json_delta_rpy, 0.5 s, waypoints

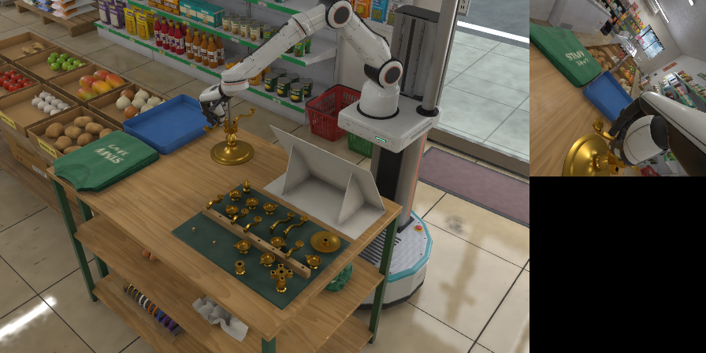R 594 -381 1004, -24 -8 -97, 5 -100 7, 2, tips 21 54 176, 33 77 178, 8 77 177, -14 61 80, -31 59 72. Base. Camera 1680 959 2041, -56 -56 -61, -70 71 -1

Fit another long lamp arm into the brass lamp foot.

{"arm": {"position": {"x": 2.8, "y": 0.0, "z": -8.0}, "rotation": {"roll": 0.1, "pitch": -0.2, "yaw": -0.3}, "grip": 0.00, "thumb": {"thumb_x": 2.5, "thumb_y": 24.0, "thumb_z": -9.0}, "index": {"index_x": -1.8, "index_y": -12.1, "index_z": -4.7}, "middle": {"middle_x": -0.1, "middle_y": -10.6, "middle_z": -5.5}, "ring": {"ring_x": -0.4, "ring_y": -0.3, "ring_z": 0.0}, "little": {"little_x": 1.0, "little_y": -0.8, "little_z": 1.4}}, "base": {"forward": 0.0, "left": -0.2, "turn_left": 0.0}}
